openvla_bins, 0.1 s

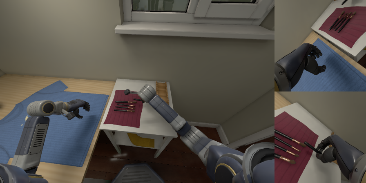R 44 59 696, 0 66 75, 13 -74 66, 7, tips 16 34 124, 24 56 125, 7 55 126, -10 40 58, -21 40 53. L -331 134 633, 0 67 74, -38 69 -62, 39, tips 15 -20 124, 21 -74 125, 4 -74 125, -12 -75 122, -28 -76 109. Base. Camera 1423, 0 -67 -75

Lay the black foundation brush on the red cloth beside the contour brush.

111 134 122 128 128 128 0 128 128 128 128 128 128 128 128 128 128 128 128 128 128 128 128 128 128 128 128 128 104 128 128 128 128 128 128 128 128 128 128 128 128 128 128 128 128 128 128
